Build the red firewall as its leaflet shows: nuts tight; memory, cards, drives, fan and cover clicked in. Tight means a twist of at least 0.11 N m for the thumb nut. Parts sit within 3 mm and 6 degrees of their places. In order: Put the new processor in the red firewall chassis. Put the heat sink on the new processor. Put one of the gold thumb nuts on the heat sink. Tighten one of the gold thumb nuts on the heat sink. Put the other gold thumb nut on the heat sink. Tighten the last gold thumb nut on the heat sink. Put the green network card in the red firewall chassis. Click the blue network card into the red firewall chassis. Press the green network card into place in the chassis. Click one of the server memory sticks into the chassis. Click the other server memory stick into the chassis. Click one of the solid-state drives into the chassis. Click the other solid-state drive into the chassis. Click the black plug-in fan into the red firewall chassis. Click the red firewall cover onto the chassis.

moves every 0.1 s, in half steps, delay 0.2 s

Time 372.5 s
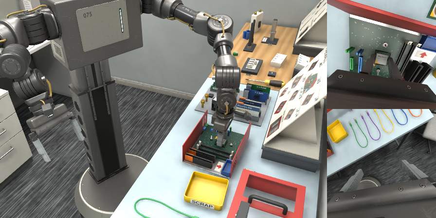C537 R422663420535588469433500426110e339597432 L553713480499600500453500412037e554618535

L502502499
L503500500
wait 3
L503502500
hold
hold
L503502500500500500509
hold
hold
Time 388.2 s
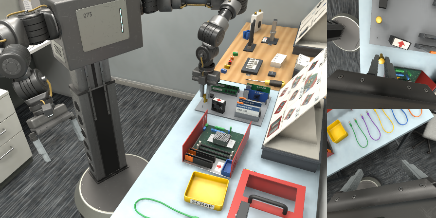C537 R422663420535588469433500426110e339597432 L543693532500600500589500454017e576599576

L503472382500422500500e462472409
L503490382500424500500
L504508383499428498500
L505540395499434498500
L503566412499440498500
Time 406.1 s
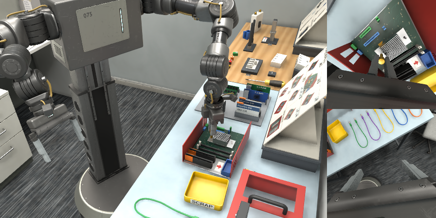C537 R422663420535588469433500426110e339597432 L544705485500600500504500400017e556600535

L498498501499636498500e500498500
L500498503500634500500e501504502
L500498503500636500500e501502502
L500498503500636500500e505502504
L500498503500636500500e501502502
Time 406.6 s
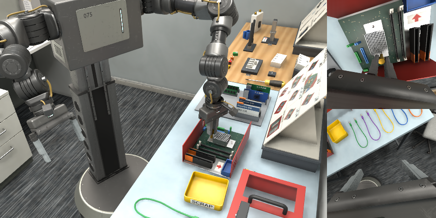C537 R422663420535588469433500426110e339597432 L544705485500600500412500453017e555599534

L500498503500634500500e500498500
L500498503500636500500e500500500
L500498503500636500500e499494498
L500498503500638500500e500498500
L500498503500636500500
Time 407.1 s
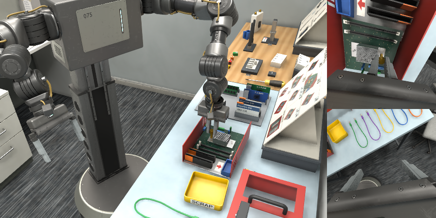C537 R422663420535588469433500426110e339597432 L544705485500600500419500559017e555599534

L500498503500636500500
L500498503500610500500
L501498502500560500500
L501498502500520500500
hold
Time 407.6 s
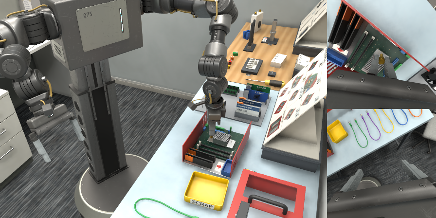C537 R422663420535588469433500426110e339596432 L544705485500600500515500599017e553596533

hold
L501498502500500500510
L501498502500500500508
hold
hold
L498500501500490500500
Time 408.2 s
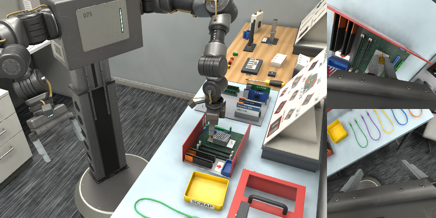C537 R422663420535588469433500426110e339596432 L544705485500600500524500597018e553595533

L498500501500450500500
L500500500500402500500
L500500500500372500500
L500500500500364500500
L498500501500364500500
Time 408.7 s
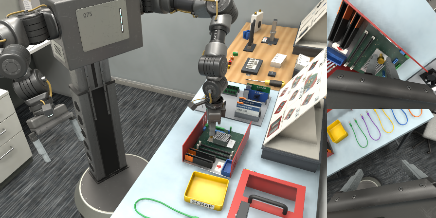C537 R422663420535588469433500426110e339597432 L544705486500600500494500600025e554597534

L500500500500364500500
L500500500500364500500
L500500500500362500500
L500500500500364500500
L500500500500364500500e504524505
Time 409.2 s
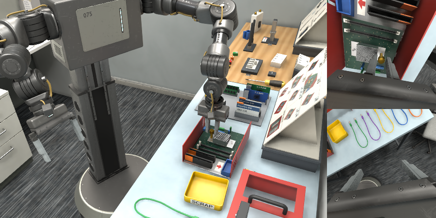C537 R422663420535588469433500426110e339597432 L544705486500600500408500538025e557605537

L500500500500366500500
L500500500500364500500
L500500500500364500500e501512502
L500500500502364499500e498502501
L500498500500366500500e499496496
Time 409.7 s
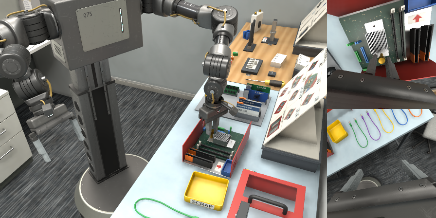C537 R422663420535588469433500426110e339596432 L544705486500600500426499433025e558612540

L498500501500366500500e500496500
L500500500500364500500e500502500
L500500500500364500500e499500498
L500500500500364500500e499504498
L500498500500364500500e500496500
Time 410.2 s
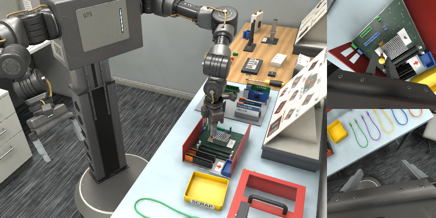C537 R422663420535588469433500426110e339597432 L544705486500600500528500404025e558612539

L498500501500364500500e500504500
L498500501500364500500e499496498
L500500500500364500500
L500500500500364500500e500498503
L501502502498364501500
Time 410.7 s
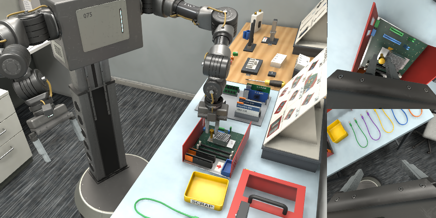C537 R422663420535588469433500426110e339597432 L544705486500600500599500484025e558612539

L501498502500372500494e501508502
L501500502501414502500
L500498500500460500494
L500500500
L500500500500500500494
